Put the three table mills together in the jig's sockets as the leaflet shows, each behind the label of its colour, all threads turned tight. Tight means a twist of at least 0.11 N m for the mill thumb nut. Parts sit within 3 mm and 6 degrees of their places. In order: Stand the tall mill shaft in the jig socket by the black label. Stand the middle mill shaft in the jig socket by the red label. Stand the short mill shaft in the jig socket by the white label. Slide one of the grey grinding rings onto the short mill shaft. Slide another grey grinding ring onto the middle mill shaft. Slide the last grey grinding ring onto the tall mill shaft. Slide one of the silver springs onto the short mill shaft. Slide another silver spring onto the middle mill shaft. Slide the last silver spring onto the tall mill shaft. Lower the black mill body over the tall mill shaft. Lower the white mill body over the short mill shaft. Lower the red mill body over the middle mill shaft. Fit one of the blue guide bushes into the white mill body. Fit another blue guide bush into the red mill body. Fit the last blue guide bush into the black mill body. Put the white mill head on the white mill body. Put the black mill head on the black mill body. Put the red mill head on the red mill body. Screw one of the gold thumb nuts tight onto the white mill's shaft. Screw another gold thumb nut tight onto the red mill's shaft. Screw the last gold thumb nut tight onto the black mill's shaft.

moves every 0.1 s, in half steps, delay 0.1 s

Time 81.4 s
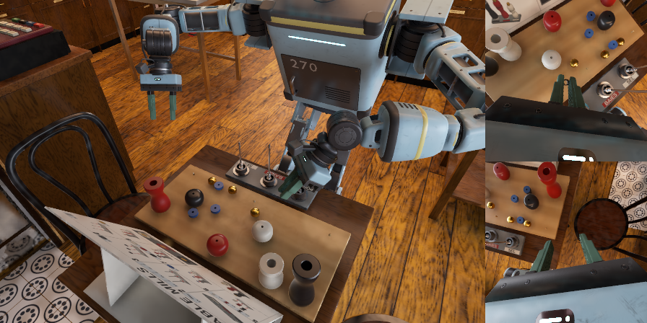C542 R433626441495588453401501512051e428584543 L517638374443582492486500599010e625592373

L506408511
L514412522500498500500
R500498500 L526426540500494500500
L539448556502492499500
L546476564500492500500
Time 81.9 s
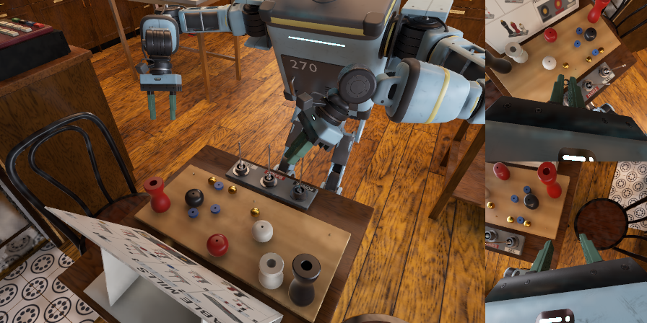C542 R433626441495588453401501512051e428584543 L521616381443582490483500599010e627580372

L545498567500492500500
L535508552
L521508532502498499500
L510506515
hold
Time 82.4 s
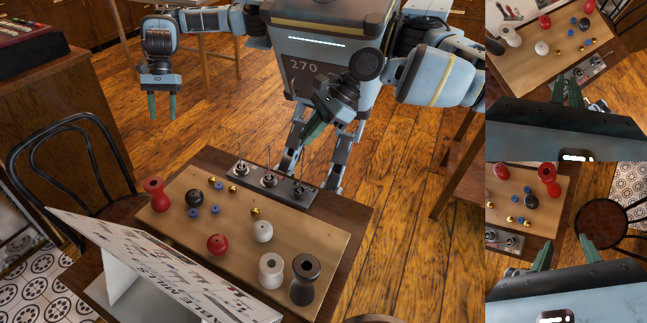C542 R433626441495588453401501512051e428584543 L531615394444582488478500598010e633579373

hold
hold
hold
L500510500e503496501
L502518499
L502522499498498501500
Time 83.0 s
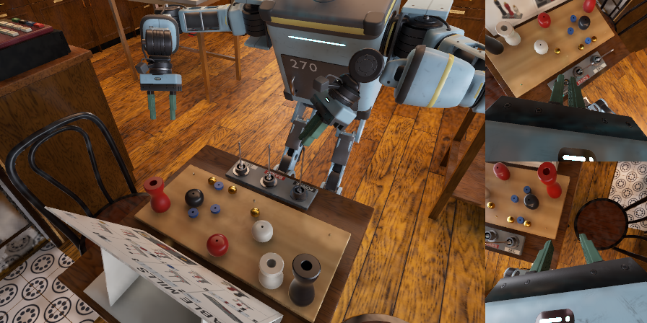C542 R433626441495588453401500512051e428584543 L531617395444582488478500598010e633578373

L500528500
L498548501
L500570500
L500584500
L500590500
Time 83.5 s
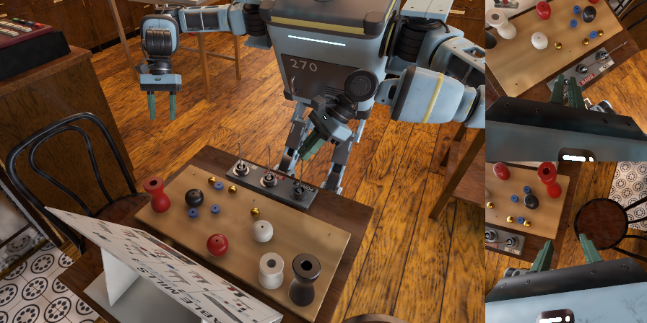C542 R433626441495588453401501512051e428584543 L531630394444582487477500597010e633585373

L500594500
L502592499
L503576501e498532505
L501556502e497522504
L500536500
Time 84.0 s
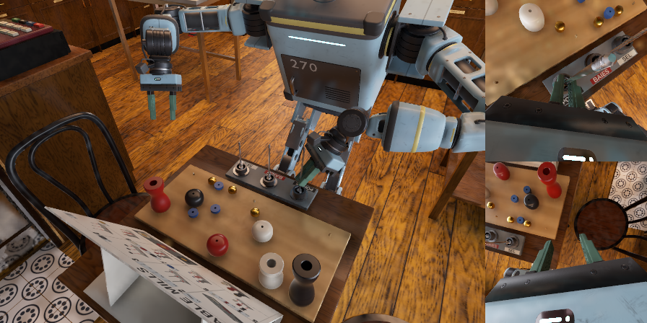C542 R433626441495588453401501512051e428584543 L531653394444582487477500597010e633597375

L502524499
hold
L500502500
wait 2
L500502500500500500516
hold
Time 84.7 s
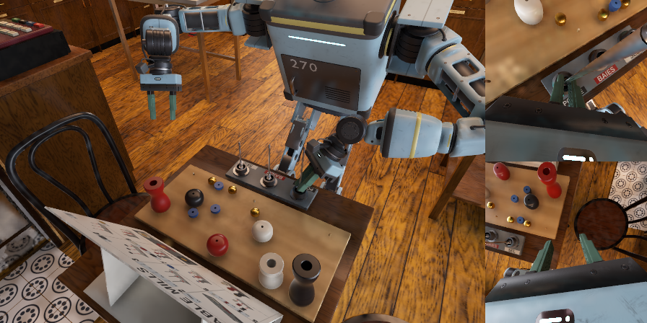C542 R433626441495588453401501512051e428584543 L531658394444582487477500597010e633600376

hold
hold
hold
hold
L498484501
L498464501
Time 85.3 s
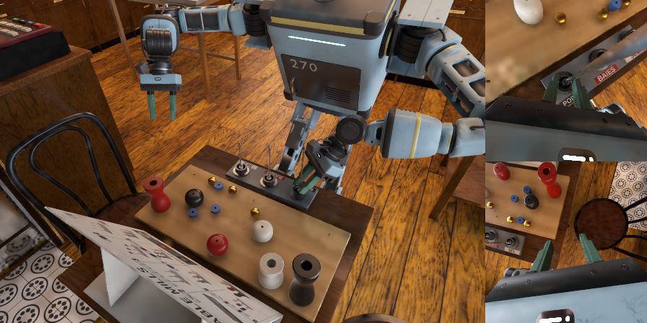C542 R433626441495588453401501512051e428584543 L531658394444582487477500597026e633600376

L500440500
L501418497
L500404500
L500400500
L500398500
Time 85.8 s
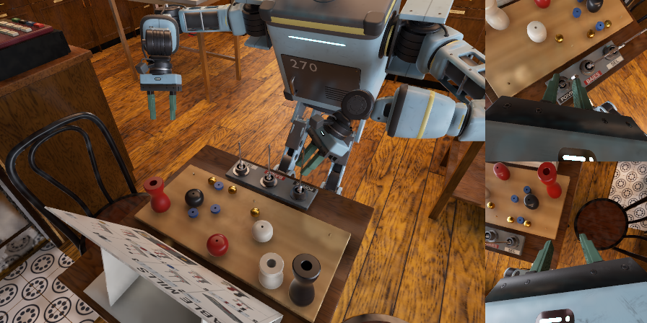C542 R433626441495588453401501512051e428584543 L531637394444581487477500597026e634591374

L499398498e495438496
L497398495501500497500
L497402486501496497506
L495416462500488496500
L492434434502480495511
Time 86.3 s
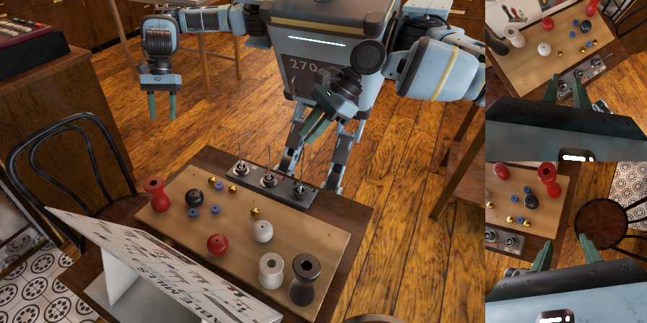C542 R433626441495588453401501512051e428584543 L531609392445582486475500597032e633576373

L489464411502474492500
L489494399504470491507
L488514397504468491500e478494496
L489526399504468491506
L490534401504470491500
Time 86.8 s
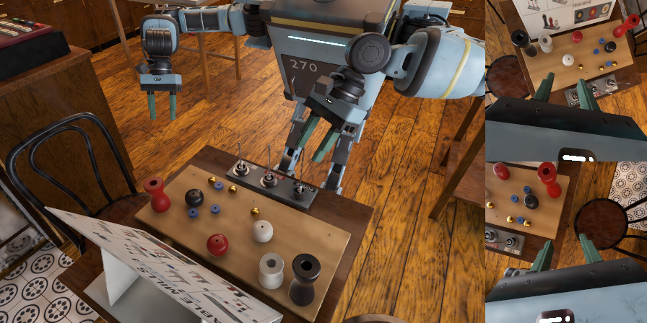C542 R433626441495588453401500512051e428584543 L528604367457587476451500587051e627571372

L491542403504470491506
L491544403505470493500
L490546405505470493506
L489548408505470493500
L490552410505470493505
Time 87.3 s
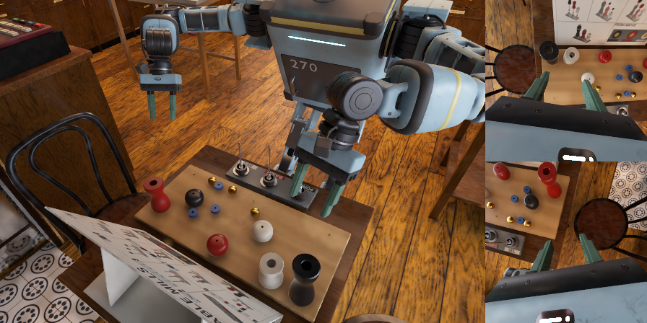C542 R433626441495588453401500512051e428584543 L525615341471592472428499570063e617574371

L490556414504474495500
L492558425504476495500
L495550448503484496500
L497538474500492500500
L499520489
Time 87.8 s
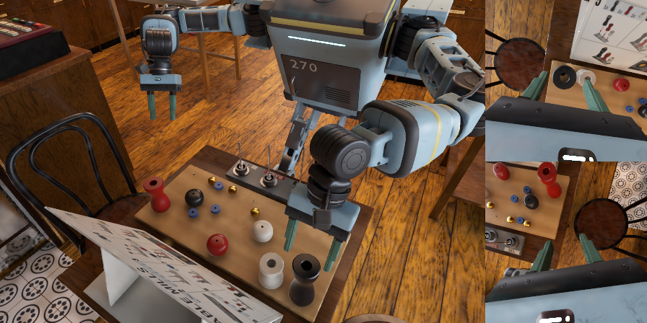C542 R433626441495588453401501512051e428584543 L523629322481594472416499554068e602579372

hold
L500502500
hold
hold
hold
L498514501
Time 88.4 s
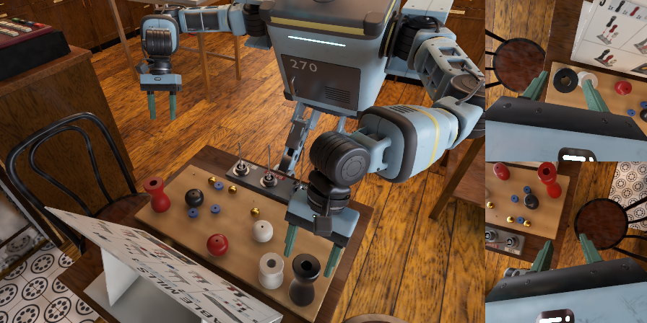C542 R433626441495588453401501512051e428584543 L523631321481594471415499553068e602581372

L499530503
L501536502
L500530500
L500520500
hold
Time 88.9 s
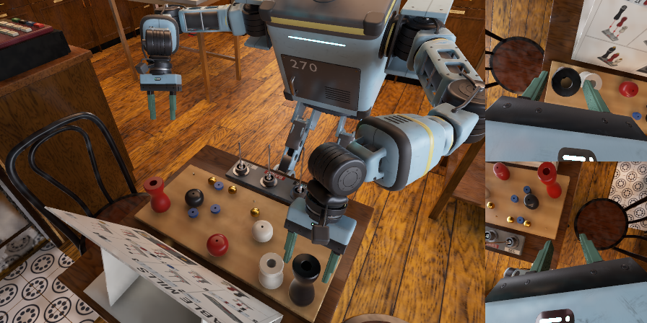C542 R433626441495588453401501512051e428584543 L523638322481594471415499553068e602584372

hold
L500498500500500500460
L500498500500500500460
L500500500500500500460
L500500500500500500490
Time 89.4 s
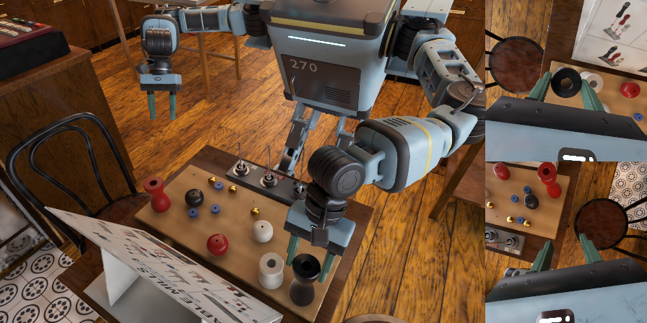C542 R433626441495588453401501512051e428584543 L523638322481594471415499553054e602584372

L500500500500500500490
L500500500500500500490
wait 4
L500484500
L500466500
L499436507
L501416520500502500500
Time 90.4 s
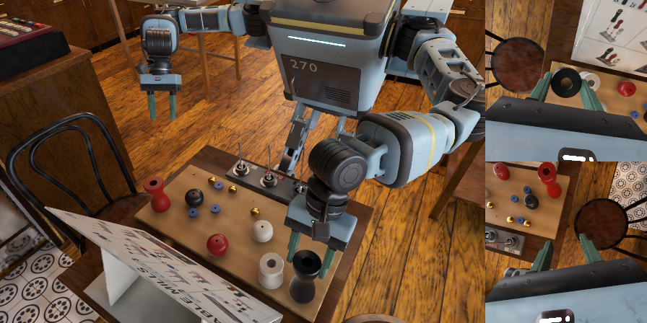C542 R433626441495588453401501512051e428584543 L523633322481594471415499553053e602583372

L504406537500504500500
L507412551500504500500
L508422566500506500500e530458500
L509430577502508499500e530460502
Re500494500 L509438584502510499500e526466502
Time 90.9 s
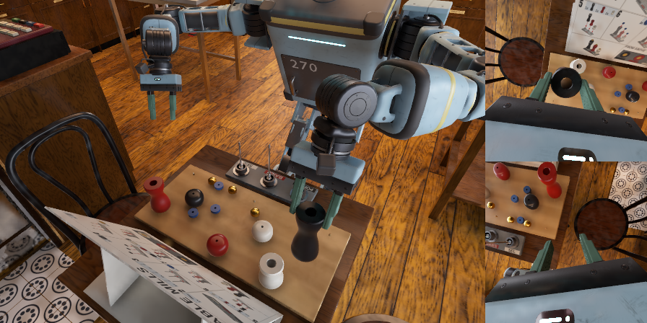C542 R433626441495588453401501512051e428584543 L524610335480594471418499557053e608572372

L510446590500510500500
L510452595500510500500
L513460595502510499500
L511462596502510499500
L510464599502510499500
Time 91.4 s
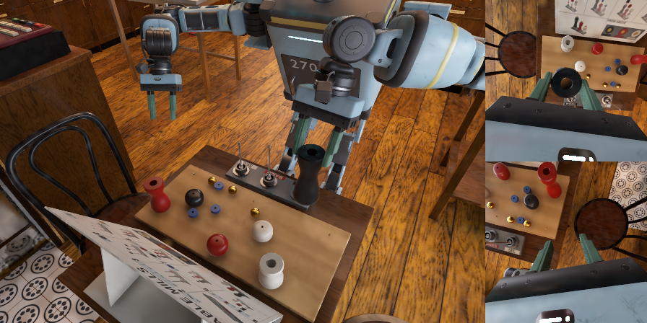C542 R433626441495588453401501512051e428584543 L527596360477594473424500564053e614564372

L511468601502510499500
L512472603502510499500e497474506
L511480601500510500500e492474506
L509488593500510500500e489478506
L506504567502508499500
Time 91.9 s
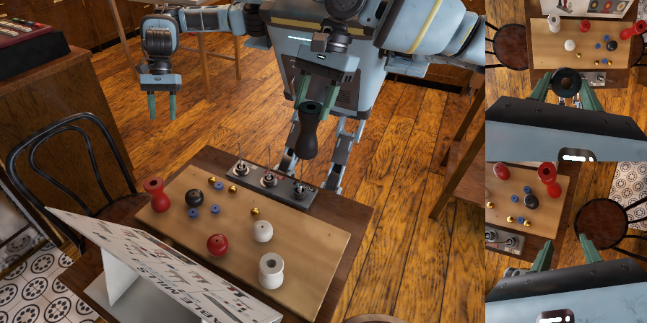C542 R433626441495588453401501512051e428584543 L531589387475594475430500571053e614558374

L504518537
L501514515
hold
hold
hold
hold
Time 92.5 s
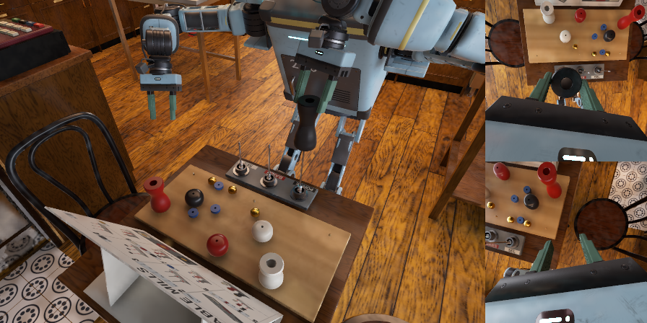C542 R433626441495588453401501512051e428584543 L531591395475594477432500573053e612557374

L500512500
L499530503
L501554502
L500572500
L500584500
